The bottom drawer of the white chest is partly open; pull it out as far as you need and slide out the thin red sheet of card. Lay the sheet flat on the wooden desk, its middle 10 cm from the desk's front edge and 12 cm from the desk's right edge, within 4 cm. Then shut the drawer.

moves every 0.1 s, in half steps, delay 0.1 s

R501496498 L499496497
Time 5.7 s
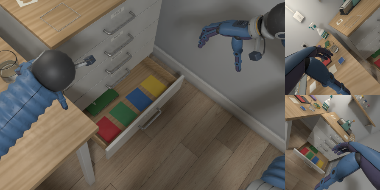C559 R575669387500600500426500567116t515473639i523611642m506611642r489611637e689691368 L449675353500600500575500433116t515527639i523389642m506389642r490388637e400649234

R498512499502498505500 L486496492500498500500
R496536500505496510500 L463496485500494500500
R492566503506496517500 L440498477500490500500
R486588508508494523500 L423498472500488500500
R482602508510494523500e544588427 L415496469500486500500e481508456
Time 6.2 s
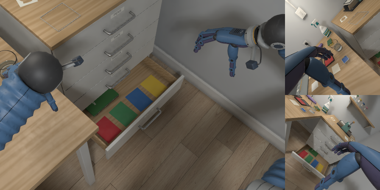C559 R574676388493600502424494565116t515473639i523611642m506611642r489612637e693699363 L442675350500600500577500436116t515527639i523389642m506389642r490388637e398651230

R476606508508494523500e540578425 L414494468500486500500e483506455
R473604509507496520500e533566431 L414494468502486501500e484508457
R470606510508498518500e527556437 L411498469500486500500e486512460
R466606510507498516500 L413498470500486500500e486510464
R464604510508498514500 L415496469500486500500e487508467
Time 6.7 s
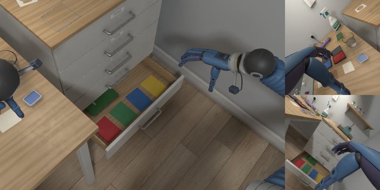C559 R565707392474596509425473560116t515473639i523611642m506611642r489612637e702718346 L417675342501600500585499447116t515527639i523389642m506389642r490388637e393652218

R462602509506500513500 L425496473499488502500
R458600507505500510500 L440496477499490502500
R456602508503500508500 L461498485
R454600512503500508500e493502508
R453598511504500506500 L499496497502500501500
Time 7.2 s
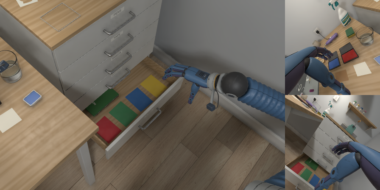C559 R555732394466593513427465559116t515473639i523611642m506611642r489612637e704725339 L401675337500600499589500455116t515527639i523389642m506389642r490388637e391654210

R451596511503502503500
R447596509501502503500
R444594512501502503500
R444586512
R446578511501502498500e453504559
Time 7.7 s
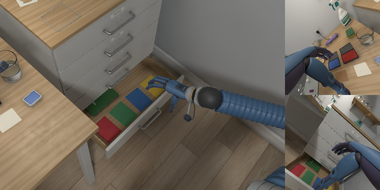C559 R540761398463592515429462559116t515473639i523611642m506611642r489612637e698727347 L401675337500600500589500455116t515527639i523389642m506389642r490388637e391654209

R449572510e451500560 L500496496
R451566511499502497500e449518549
R451562511499502497500
R448564512500502496500e438586510
R443570514498502495500e423630487
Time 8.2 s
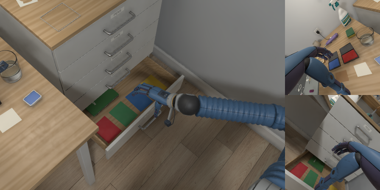C559 R527780402465593515429464560116t515473639i523611642m506611642r489612637e685732359 L401675337500600500589500455116t515527639i523389642m506389642r490388637e391654209

R432572514497502492500e411634485 L501498498
R426576514495502490500e402610498 L501498498
R421570516496502488500e398586509
R420572518496502488500
R417572519495502485500
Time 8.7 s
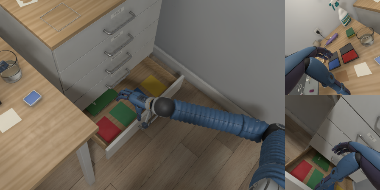C559 R508801406474596512427473563116t515473639i523611642m506611642r489612637e663760359 L401675337500600500589500455116t515527639i523389642m506389642r490388637e391654209

R417572519495502485500
R417572519493502484500
R422574519494502483500
R426578518496500483500
R441588513497500486500
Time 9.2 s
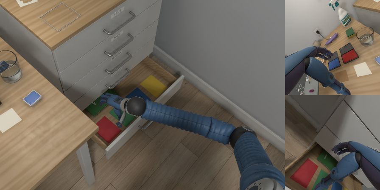C559 R488821411489599506425488565116t515473639i523611642m506611642r489612637e633775361 L401675337500600500589500455116t515527639i523389642m506389642r490388637e391654209

R460598510497502490500
R481604503
R494606500e473528475
R501604498502500501500
R502594501
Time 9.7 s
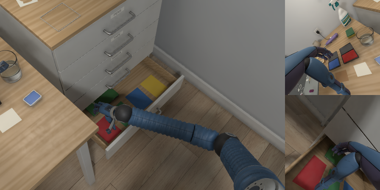C559 R480849413495600504425494566116t515473639i523611642m506611642r489612637e618784357 L401675337500600500589500455116t515527639i523389642m506389642r490388637e391654210

R502578501
R501562498
R501548498
R501536498
R502518501
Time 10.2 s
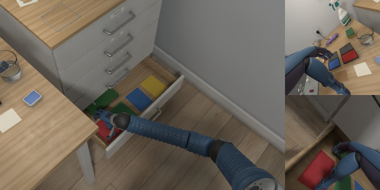C559 R480868413495600504425493566116t515473639i523611642m506611642r489612637e613789352 L401675337500600500589500455116t515527639i523389642m506389642r490388637e391654210

hold
hold
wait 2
R501494498 L500496496
R499492497 L500494496
L500494496
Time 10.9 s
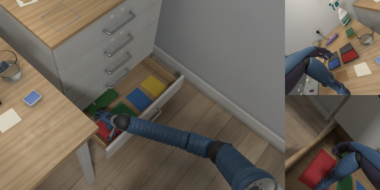C559 R481869413495600504425493566116t515473639i523611642m506611642r489612637e613789351 L401675337500600500589500455116t515527639i523389642m506389642r490388637e391654210

hold
R500494500
hold
Ri500506498m500506500r499506499
Ri501516494m500512499r498514496
Ri501516494m500511499r498513496
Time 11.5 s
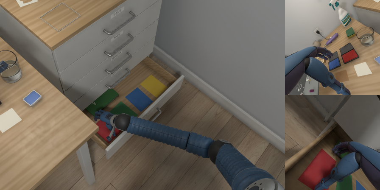C559 R481869413495600504425493566116t515473639i523611642m506611642r489612637e613789351 L401675337500600500589500455116t515527639i523389642m506389642r490388637e391654209

Ri501514494m500509499r499510497
Rm500507500r499506499
Ri500504498m500506500r500505499
Rr500505499
Rm499502500
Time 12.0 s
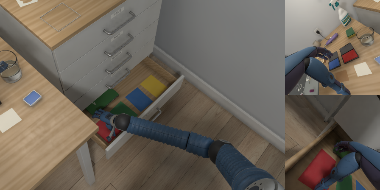C559 R481869413495600504425493566116t515473639i524632634m506629641r487631633e613789351 L401675337500600500589500455116t515527639i523389642m506389642r490388637e391654209

hold
hold
R505510498
R509522495
R509528493
R506524496
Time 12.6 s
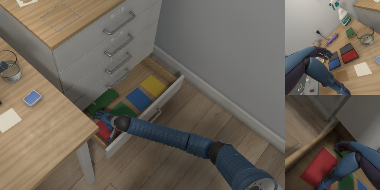C559 R482872412495600504425493566116t515473639i524632634m505631641r487634632e613790350 L401675337500600500589500455116t515527639i523389642m506389642r490388637e391654209

R505518498
R503512499
R503508499
R500508500
R500510500
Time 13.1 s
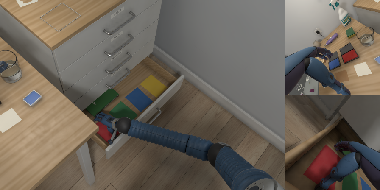C559 R483877412495600504425493566116t515473639i524632634m505631641r487634632e612791348 L401675337500600500589500455116t515527639i523389642m506389642r490388637e391654209

R501510498
R503510499
L501496498
hold
hold
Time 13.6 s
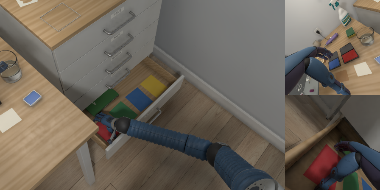C559 R482878412496600503425495566116t515471638i524632634m505631641r487634632e611791349 L401675337500600500589500455116t515527639i523389642m506389642r490388637e391654209

Rm501488503
Rm501483505
Rm501483504
Rm501483503
Rm501483503
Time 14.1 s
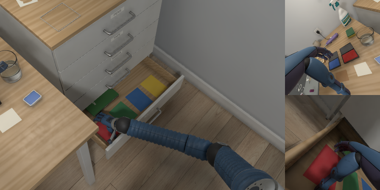C559 R482878412496600504425494566116t515470638i524632634m506620644r487634632e611791349 L401675336500600500589500455116t515527639i523389642m506389642r490388637e391654209

Rm501483502
Rm500483502
Rm500483501
Rm499483501
hold
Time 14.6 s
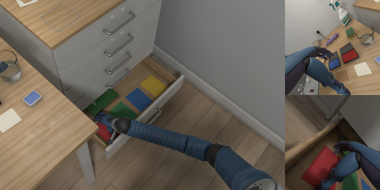C559 R482877412494600505425492566116t515469637i524632634m507609645r487634632e611791348 L401675336500600500589500455116t515527639i523389642m506389642r490388637e391654209

hold
hold
hold
hold
hold
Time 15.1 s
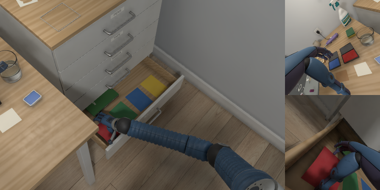C559 R482877412494600505425492565116t515469637i524632634m507603645r487634632e611791348 L401675336500600500589500455116t515527639i523389642m506389642r490388637e391654209

Rm499496499
Rm499486499
hold
Rm500490500
Rt500503501m500496500
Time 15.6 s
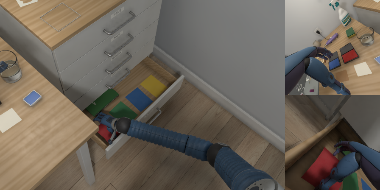C559 R482877412495600505425493566116t515469637i524632634m506596644r487634632e611791348 L401675336500600500589500455116t515527639i523389642m506389642r490388637e391654209

Rt500502501
Rt500501501
hold
hold
R504504495499498497500t500504502i499475509m500501499r502475505
R503500497496498494500i499471509r502471505
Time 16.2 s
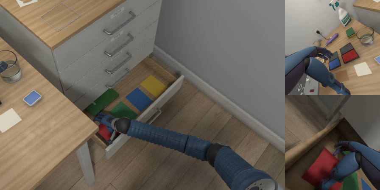C559 R482877412495600504425493566116t515469637i524631634m506597643r487632633e611791348 L401675336500600500589500455116t515527639i523389642m506389642r490388637e391654209

Ri499474505r502475503
R503498499i500487501r501487501
Ri500490500r500490500
R503498499498500499500i500490500r500490500
Rt500502501i500501500r500495500
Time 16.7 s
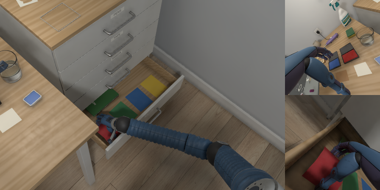C559 R482877412497600503424496565110t515472638i523597642m506598642r490597637e611790349 L401675337500600500589500455116t515527639i523389642m506389642r490388637e391654209

Rt500508503i500499500m500498500
R501498498
Rt500507503i500497500m500497500r500499500
R500496500499500497500t500508503i500494500m500495500r500496500
hold
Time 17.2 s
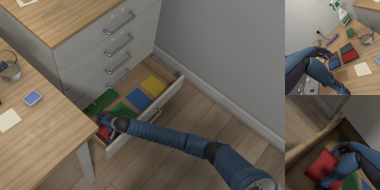C559 R482877412498600502424497565104t515477640i523595642m506596642r490593637e611790350 L401675337500600500589500455116t515527639i523389642m506389642r490388637e391654209

Rt500506502m500496500r500496500
Rt500505501i500497500r500497500
Rm500498500
R500496500t500505501i500492500m500493500r500498500
R500496500498500499500t500509500r500495500
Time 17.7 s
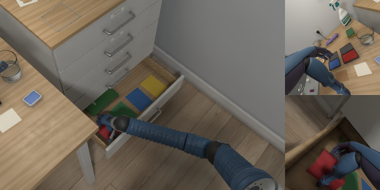C559 R482877412499600501424498565092t515483642i523590642m506591642r490587637e610790350 L401675337500600500589500455116t515527639i523389642m506389642r490388637e391654209

Rt500510500i499493500m500494500r500493500
Rt500509500i499495500m500495500r500493500
Rt500505503i500495500r500495500
Rt500504504i500496500m500497500r500496500
Rt500504501m500497500r500497500
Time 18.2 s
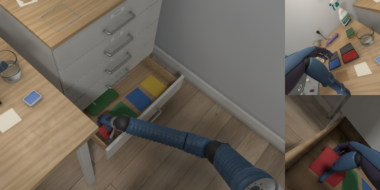C559 R482877412499600500424499565072t515493644i523579642m506581642r490579638e610790351 L401675337500600500589500455116t515527639i523389642m506389642r490388637e391654209

Ri500498500r500498500
R500498500t500506499i500498500r500498500
R500494500t500506500i500497499m500498499
R500492500t500507501i500497499m500498499r500498500
R501492498502500501500t500506501i500497499m500498499
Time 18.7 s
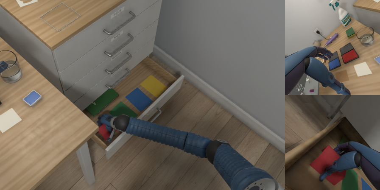C559 R482877412499600500424499565065t515497644i523576642m506578642r490576638e610789351 L401675337500600500589500455116t515527639i523389642m506389642r490388637e391654209

R501492498503500503500t500505501i500497500m500498500
R501492498503500503500t500505501i500496500m500498500r500499500
R503494499503500503500t500509501i500493500m500494500
R501494498503500503500t500510501i500493499m500494500r500495500
R501494498503500503500t500510501i499492499m500493500r500493500
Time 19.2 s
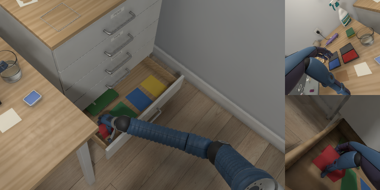C559 R482876412497600502424497565051t515506645i523571641m506574641r490574638e612790350 L401675337500600500589500455116t515527639i523389642m506389642r490388637e391654209

Rt501511500i499491498m500493499r500491500
Rt501511500i499490498m500492499r500493500
Rt501512500i500490499m500493499r500493500
Rt500512500i500490499m500493499r500494500
R500494500t499503500i500495501m500495501r500493500e496496505
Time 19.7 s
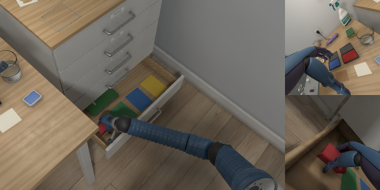C559 R482875412496600503424495565025t515520646i522559640m506561640r490561638e612790349 L401675337500600500589500455116t515527639i523389642m506389642r490388637e391654209

R500474500t500500499i500497501m500498501r500497499e501492509
R499450502t501498500i500498501r500499500e506488513
R497430503t501499500i500499500m500501501e511486517
R497418503t501499500m500502501r500501500e511484521
R497412503t500499500e510482523
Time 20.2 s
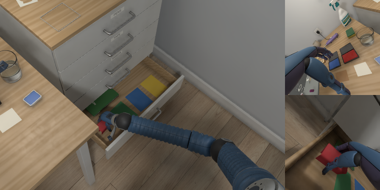C559 R482865412496600504424494565029t515514645i523559642m506558642r490558638e615788352 L401675337500600500589500455116t515527639i523389642m506389642r490388637e391654209

R495412502i499500500e506480522
R497426503t500499500r500501500e503484520
R497446501e499488514
R499472502i501500500e497496507
R499484502r500499500e494498504
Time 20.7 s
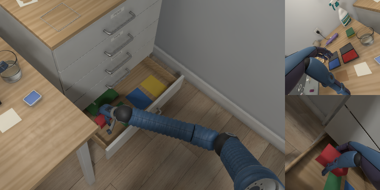C559 R481848413496600503424495565033t515512645i522559642m506559642r490560638e618783357 L401675337500600500589500455116t515527639i523389642m506389642r490388637e391654209

hold
hold
hold
R499472497
R498444495
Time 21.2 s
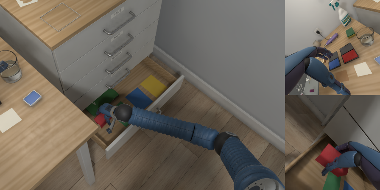C559 R481847413496600503424495565033t515512645i523560642m506559642r490559638e618783358 L401675337500600500589500455116t515527639i523389642m506389642r490388637e391654209

R497416490
R498402482
R498392478
R497390475e501476526
R498390473
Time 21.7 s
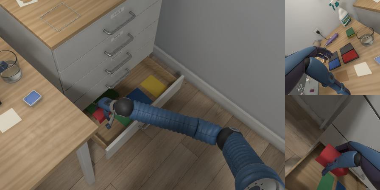C559 R480824409496600504424494565033t515512645i523560642m506559642r490559638e620779362 L401675337500600500589500455116t515527639i523389642m506389642r490388637e391654209

R498388473
R499388476498500499500
R499390476
R498390478
R499388480498500499500e479472531
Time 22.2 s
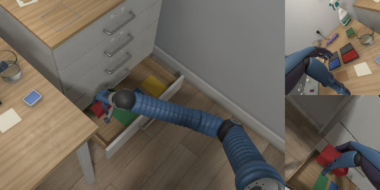C559 R480796403496600503424495565033t515512645i523560642m506559642r490559638e620773368 L401675337500600500589500455116t515527639i523389642m506389642r490388637e391654209

R500386483
R502388484
R500390483498500499500
R501388486
R501386487498500499500
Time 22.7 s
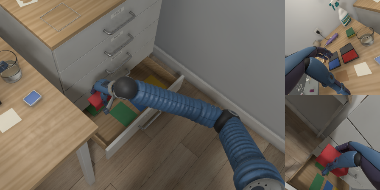C559 R480767399496600502424496565033t515512645i523560642m506559642r490559638e614765376 L401675337500600500589500455116t515527639i523389642m506389642r490388637e391654209

R501386487
R501386487
R500386489498500499500
R498386489e447454531
R495388485
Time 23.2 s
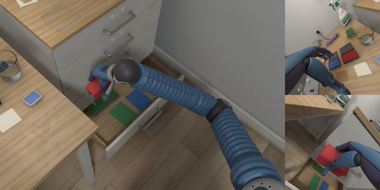C559 R480739396496600501424497565033t515512645i523560642m506559642r490559638e604756383 L401675337500600500589500455116t515527639i523389642m506389642r490388637e391654209

R493388480499500497500e441448531
R490390477e455420543
R484392470e474388554
R478394463500502500500e481372555
R470404452498502499500e472374545
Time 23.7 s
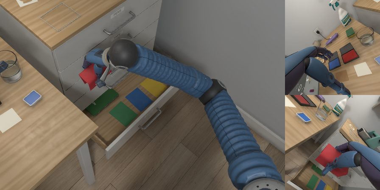C559 R477711390498600500425498566033t515512645i523560642m506559642r490559638e592737394 L401675337500600500589500455116t515527639i523389642m506389642r490388637e391654209

R459414441e463378535
R450430429e456384526
R445446421e447398514
R441464415500500500500e436414505
R435476412e428428498
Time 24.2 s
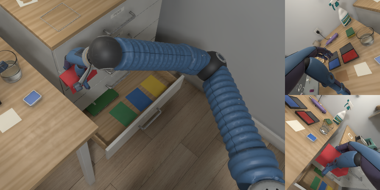C559 R465693373498600500425499566033t515512645i523560642m506559642r490559638e582705403 L401675337500600500589500455116t515527639i523389642m506389642r490388637e391654209

R434492410e428438493
R436500411500500500500e417456482
R438512411e418464479
R438526416500500500500e426470480
R450540431e439492480
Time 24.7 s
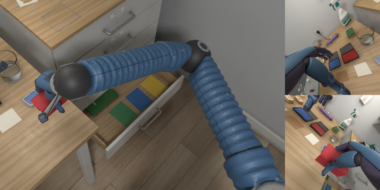C559 R450693353499600500425499567033t515512645i523560642m506559642r490559638e562688400 L401674337500600500589500455116t515527639i523389642m506389642r490388637e391653209

R463548447498500499500
R482550469
R494548487500500500500
R503542499
R502536501
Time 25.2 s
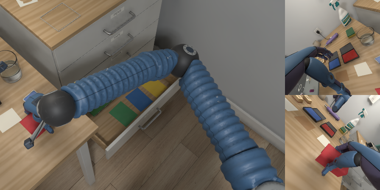C559 R441707341500600500425500567033t515512645i523560642m506559642r490559638e553690397 L401675336500600500589500455116t515527639i523389642m506389642r490388637e391654209

R502528501
R501520498
R503518499e506512502
R503516499
Rr500499499
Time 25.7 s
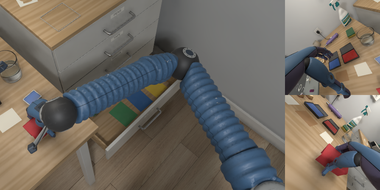C559 R441714341500600500426500567033t515512645i523560642m506559642r490559638e554695397 L401675336500600500589500455116t515527639i523389642m506389642r490388637e391654209

R501500498
hold
hold
hold
Rt501500500
Rt500499500i500501500
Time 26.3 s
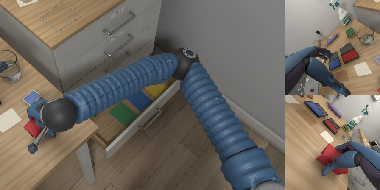C559 R441715341500600500426500567033t515511644i523560642m506559642r490558637e554695398 L401675336500600500589500455116t515527639i523389642m506389642r490388637e391654209

Rm500501500r500501500
Rt500499500i500501500m500502500r500502500
Rt500498500i500502500m500502500r500502500
Rt500496500i500504500m500504500r500504500
Rt500491499i500509500m500509500r500507500
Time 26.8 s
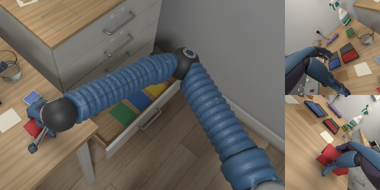C559 R441715341500600500426500567036t515510644i523561642m506561642r490561637e554695398 L401675336500600500589500455116t515527639i523389642m506389642r490388637e391654209

Rt500486497i500515500m500515500r500514500
Rt501483496i500515500m500516500r500517500
Rt501482495i500515500m500514500r500517500
Rt500485499i499516500m500514500r500514500
Rt500492500i499518500m500515500r500511500
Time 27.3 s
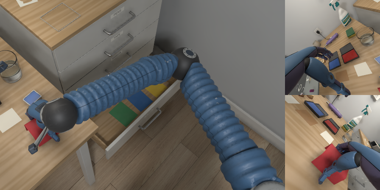C559 R441715341500600500425500567074t515491641i523580642m506580642r490581637e554695398 L401675336500600500589500455116t515527639i523389642m506389642r490388637e391654209

Rt500495501i499518499m500517499r500510500
Rt500494499i500517498m500518499r500510500
Rt500492499i500509500m500517499r500511500
Rt500492498m500516499r500511500
Rm500507500r500508500
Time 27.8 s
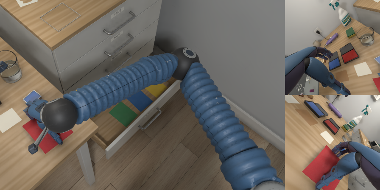C559 R441715341500600500425500567116t515477640i523608641m506610641r489602638e554695398 L401675336500600500589500455116t515527639i523389642m506389642r490388637e391654209

Rm500497501
Ri501500501m500492502
hold
Rt500501500m500495500
Rt500502501m500496500
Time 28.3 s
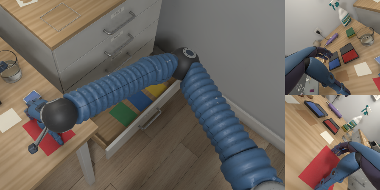C559 R441715341500600500425500567116t515473639i523607643m506609642r489607638e554695398 L401675336500600500589500455116t515527639i523389642m506389642r490388637e391654209

hold
Rt500502501
Rt500502501
R503500499t500502501
hold
Rm500499501
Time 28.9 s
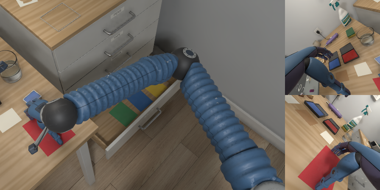C559 R441715341500600500425500567116t515475640i523607643m506607642r489607638e554695398 L401675336500600500589500455116t515527639i523389642m506389642r490388637e391654209

hold
hold
hold
R503478499t500498499i500502500m500501501r500503500
R506454502t500496499i500504500m500504501r500504500
R521434512m500504500
